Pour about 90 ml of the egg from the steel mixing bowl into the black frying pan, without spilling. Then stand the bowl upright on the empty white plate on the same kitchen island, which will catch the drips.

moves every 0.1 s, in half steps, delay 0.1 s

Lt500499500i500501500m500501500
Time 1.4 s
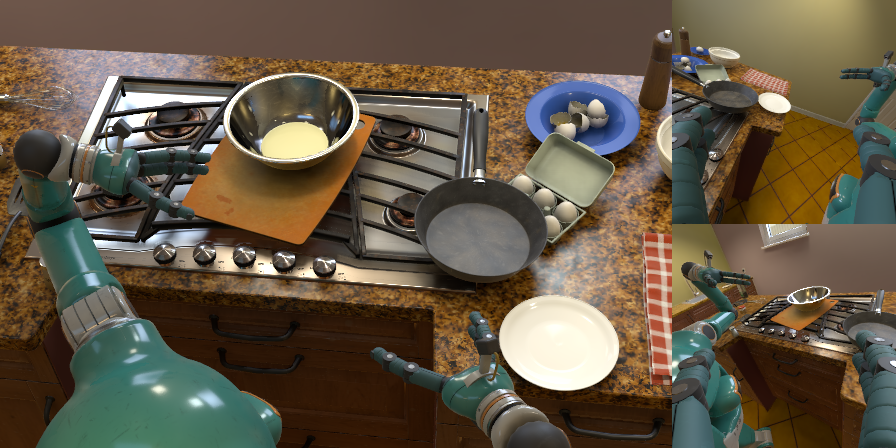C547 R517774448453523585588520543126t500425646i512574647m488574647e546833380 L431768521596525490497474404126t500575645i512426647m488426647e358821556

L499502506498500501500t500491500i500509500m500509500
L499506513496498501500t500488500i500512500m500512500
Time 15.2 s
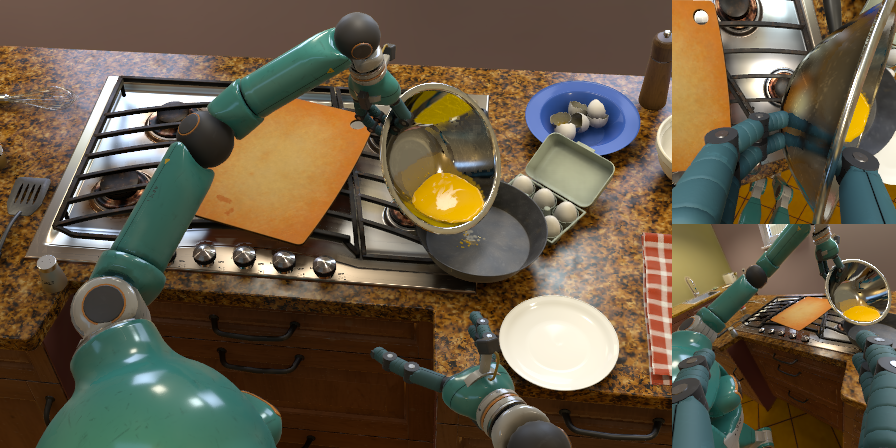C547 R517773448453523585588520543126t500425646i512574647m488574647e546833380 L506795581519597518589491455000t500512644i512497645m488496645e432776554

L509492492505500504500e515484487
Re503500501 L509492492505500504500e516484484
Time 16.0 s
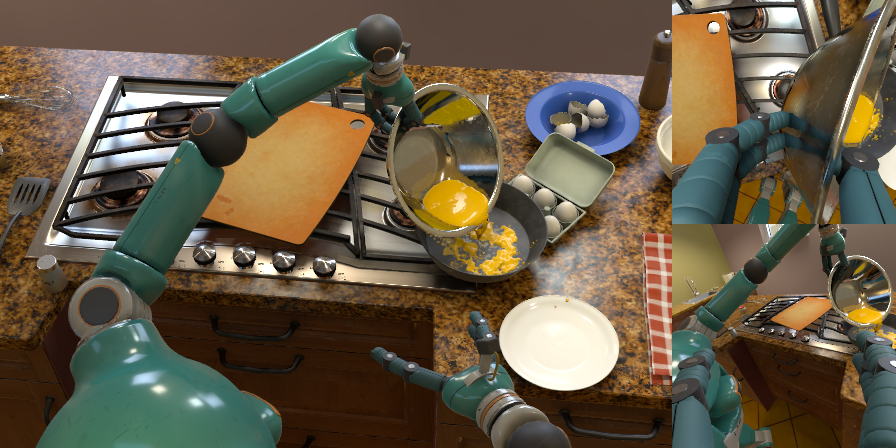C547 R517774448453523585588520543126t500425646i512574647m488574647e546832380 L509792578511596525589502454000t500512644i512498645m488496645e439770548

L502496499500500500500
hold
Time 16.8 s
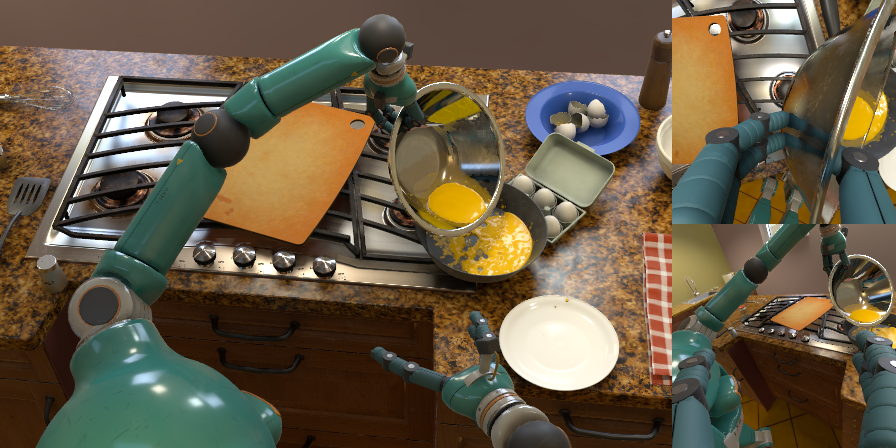C547 R517774448453523585588520543126t500425646i512574647m488574647e546833380 L509791578510596525589503454000t500512644i512498645m488496645e440769547

hold
hold
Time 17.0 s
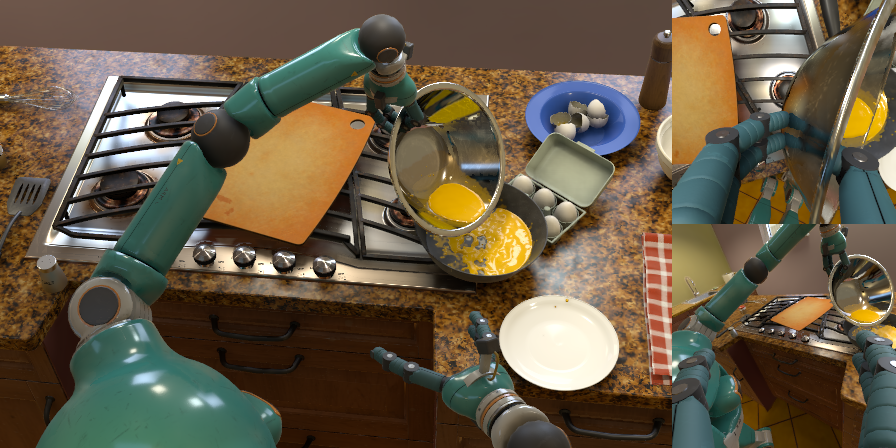C547 R517774448453523585588520543126t500425646i512574647m488574647e546833380 L509791578510596525589503454000t500512644i512498645m488496645e440769547

hold
hold
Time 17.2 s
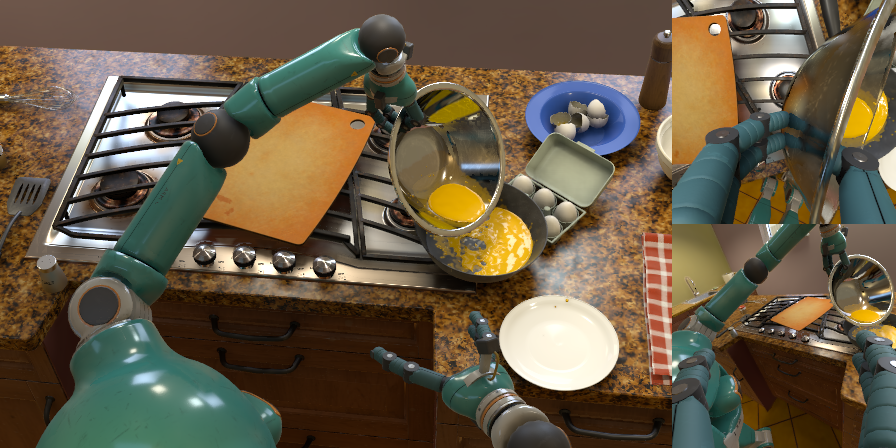C547 R517774448453523585588520543126t500425646i512574647m488574647e546833380 L509791578510596525589503454000t500512644i512498645m488496645e440769547

hold
hold
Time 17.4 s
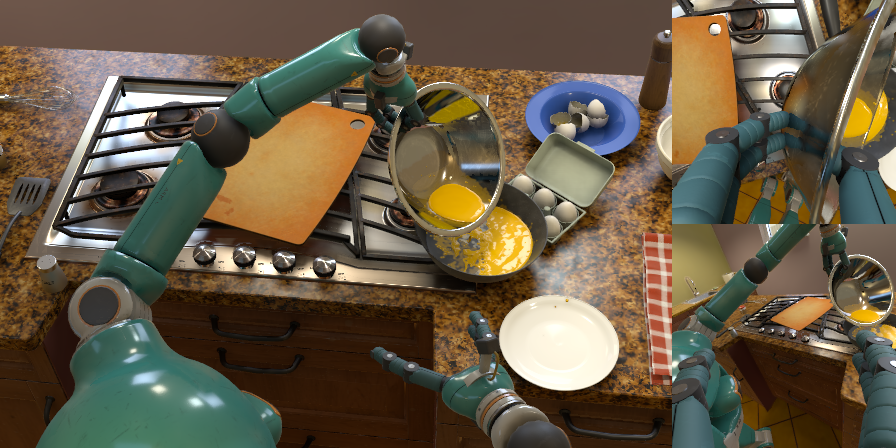C547 R517774448453523585588520543126t500425646i512574647m488574647e546833380 L509791578510596525589503454000t500512644i512498645m488496645e440769547

hold
hold
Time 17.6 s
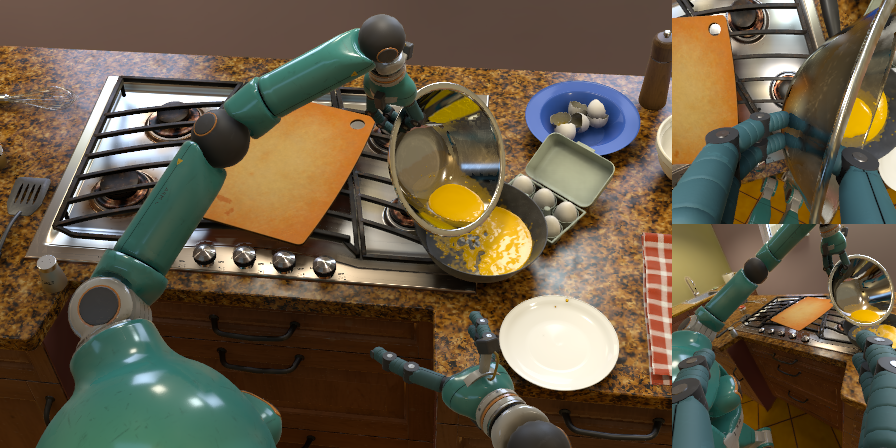C547 R517774448453523585588520543126t500425646i512574647m488574647e546833380 L509791578510596525589503454000t500512644i512498645m488496645e440769547

hold
hold
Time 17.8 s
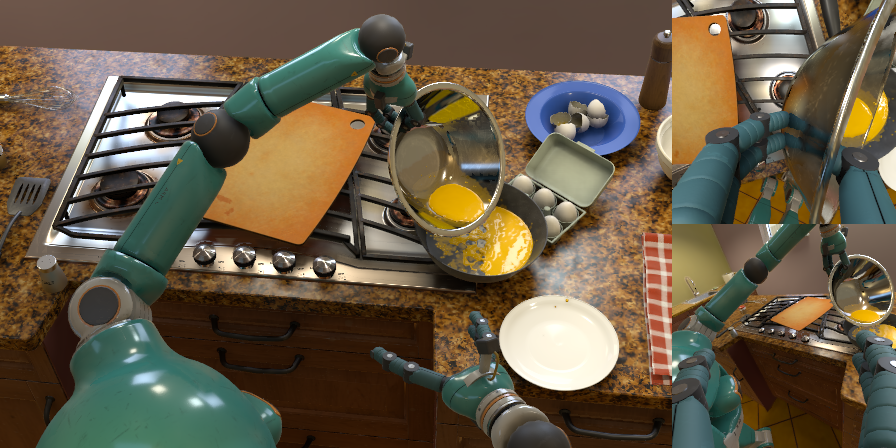C547 R517774448453523585588520543126t500425646i512574647m488574647e546833380 L509791578510596525589503454000t500512644i512498645m488496645e440769547

hold
hold
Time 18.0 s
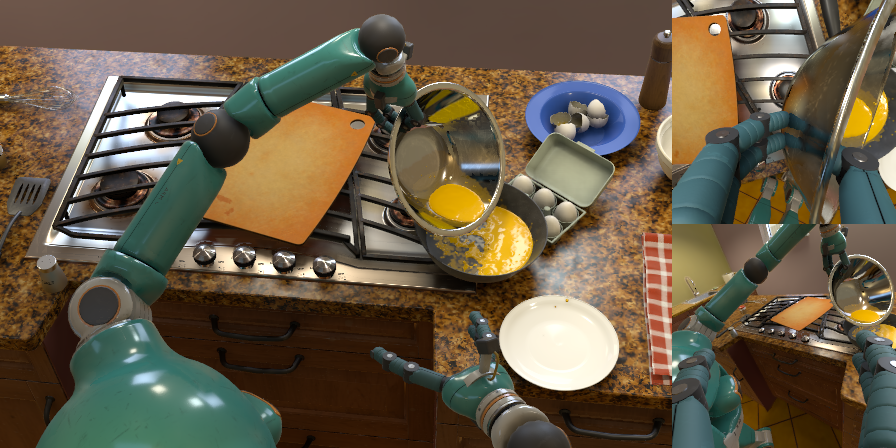C547 R517774448453523585588520543126t500425646i512574647m488574647e546833380 L509791578510596525589503454000t500512644i512498645m488496645e440769547

hold
Lt500472482i500517489m500522487
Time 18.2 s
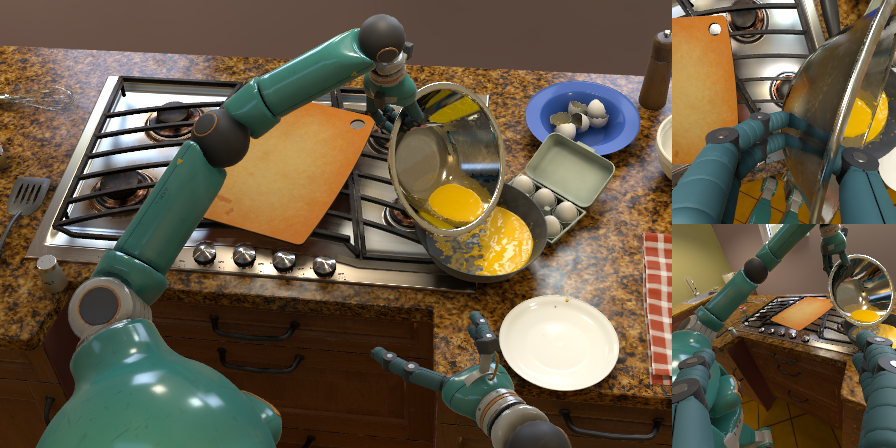C547 R517774448453523585588520543126t500425646i512574647m488574647e546833380 L509791578510596525589503454000t500512644i512498645m488496645e440769547

hold
hold
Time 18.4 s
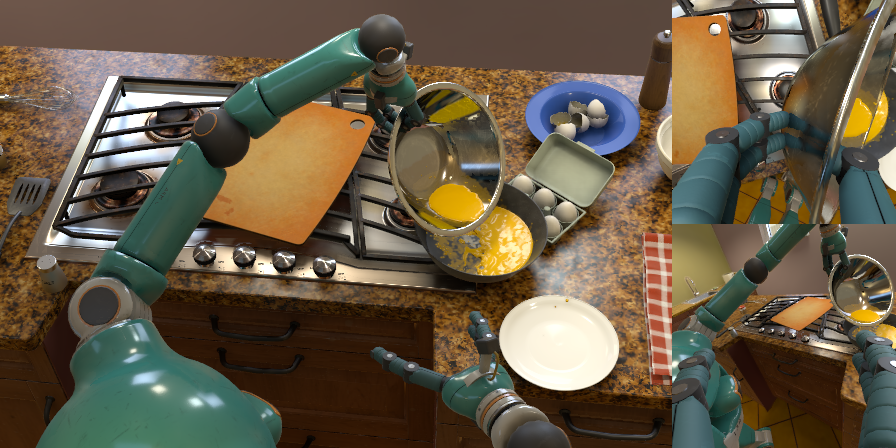C547 R517774448453523585588520543126t500425646i512574647m488574647e546833380 L509791578510596525589503454000t500512644i512498645m488496645e440769547

hold
hold
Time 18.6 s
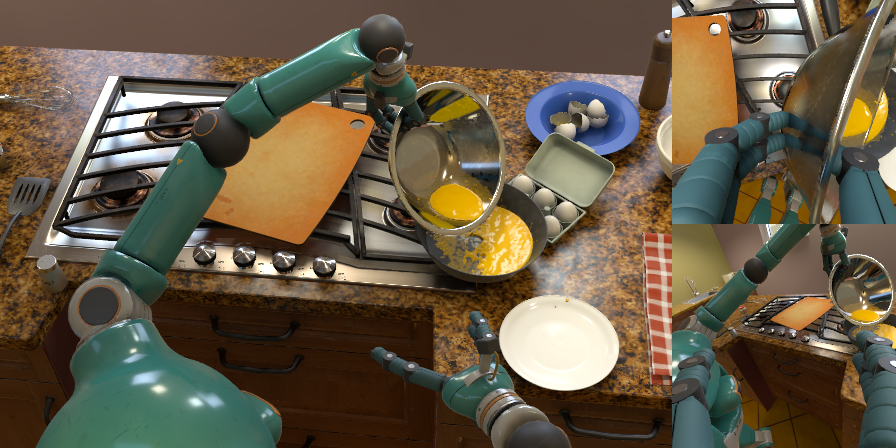C547 R517774448453523585588520543126t500425646i512574647m488574647e546833380 L509791578510596525589503454000t500512644i512498644m488496645e440769547

hold
hold
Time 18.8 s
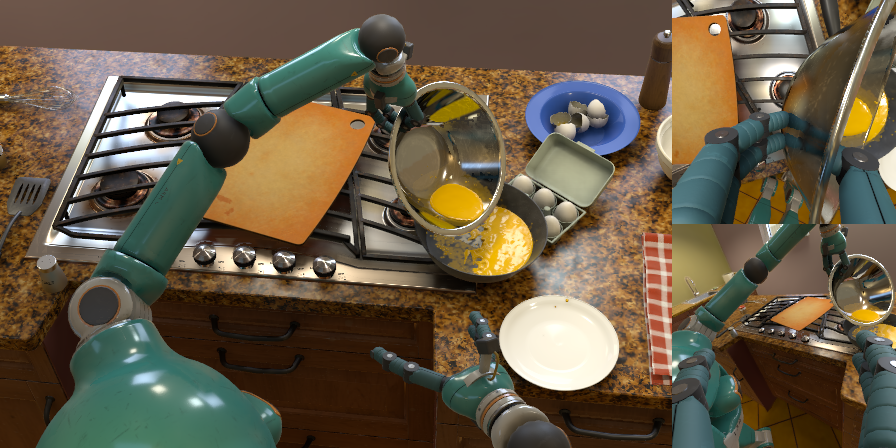C547 R517774448453523585588520543126t500425646i512574647m488574647e546833380 L509791578510596525589503454000t500512644i512498644m488496645e440769547

hold
hold
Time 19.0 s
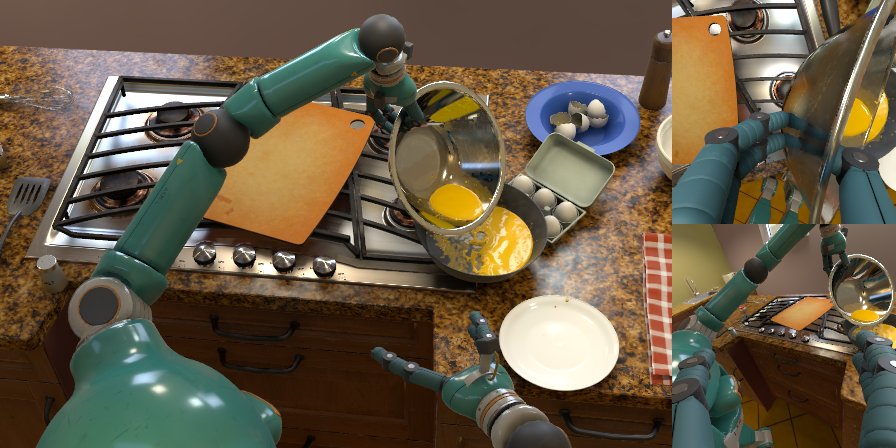C547 R517774448453523585588520543126t500425646i512574647m488574647e546833380 L509791578510596525589503454000t500512644i512498644m488496645e440769547

hold
hold
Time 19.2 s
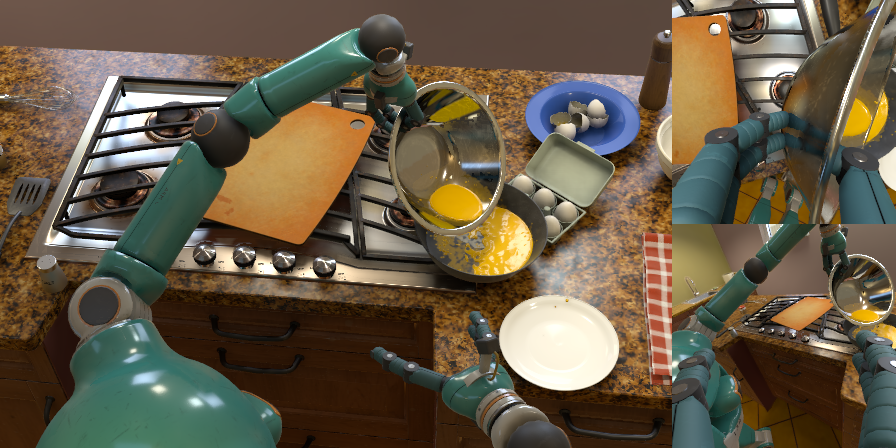C547 R517774448453523585588520543126t500425646i512574647m488574647e546833380 L509791578510596525589503454000t500512644i512498644m488496645e440769547

hold
L501496497500500500500
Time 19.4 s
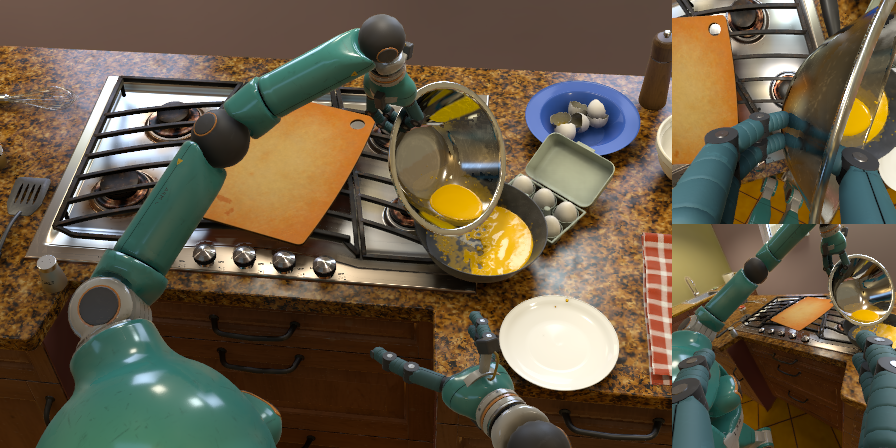C547 R517774448453523585588520543126t500425646i512574647m488574647e546833380 L509791578510596525589503454000t500512644i512498644m488496645e440769547

hold
L502494496501500502500
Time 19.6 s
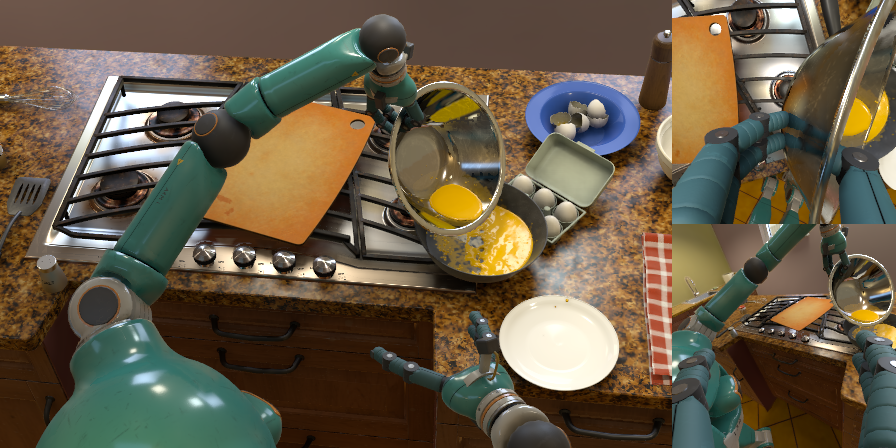C547 R517774448453523585588520543126t500425646i512574647m488574647e546833380 L509791578509596525589503454000t500512644i512498644m488496645e440769547

L505492497503500501500
L505490494503500501500
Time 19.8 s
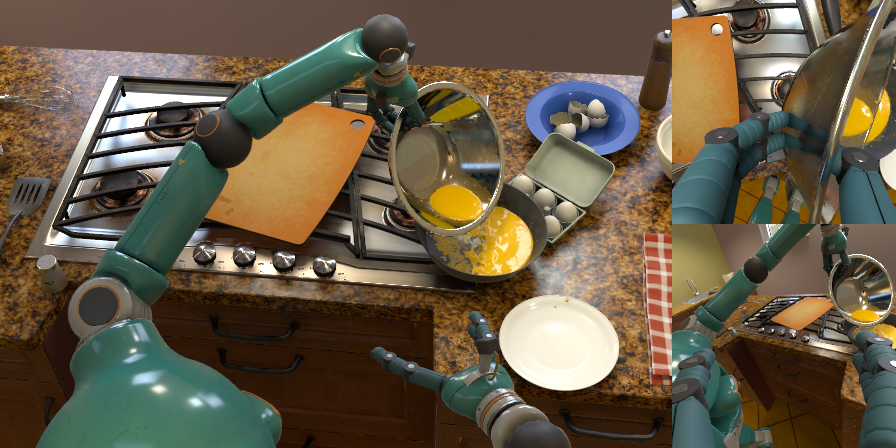C547 R517774448453523585588520543126t500425646i512574647m488574647e546833380 L510791578508596526589505454000t500512644i512498644m488496645e441769545

L505490494503500501500
L504492495501500502500
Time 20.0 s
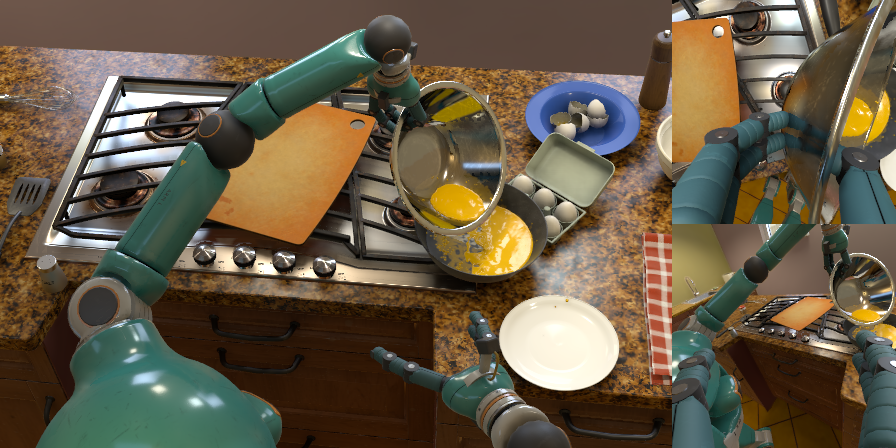C547 R517774448453523585588520543126t500425646i512574647m488574647e546833380 L510790577508596527589506454000t500512644i512498644m488496645e442768545

L502496499501500502500
L498500501499500498500
